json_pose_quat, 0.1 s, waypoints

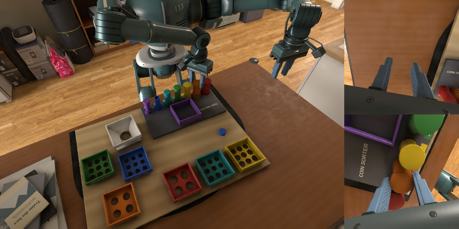R 296 92 106, 0 0 -100, -74 -68 0, 38. L 424 369 196, 1 1 -100, 10 -100 -1, 33. Base. Camera 913 -120 683, -63 9 -77, 21 98 -5
{"right": {"position": [0.296, 0.092, 0.106], "rotation": [0.000, 0.915, -0.403, 0.000], "gripper": 0.038}, "left": {"position": [0.424, 0.369, 0.196], "rotation": [0.003, -0.999, -0.048, -0.003], "gripper": 0.033}, "base": [0.000, 0.000, 0.000]}

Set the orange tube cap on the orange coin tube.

{"right": {"position": [0.296, 0.092, 0.107], "rotation": [0.004, 0.915, -0.403, -0.003], "gripper": 0.048}, "left": {"position": [0.424, 0.368, 0.196]}, "base": [0.001, 0.000, 0.000]}
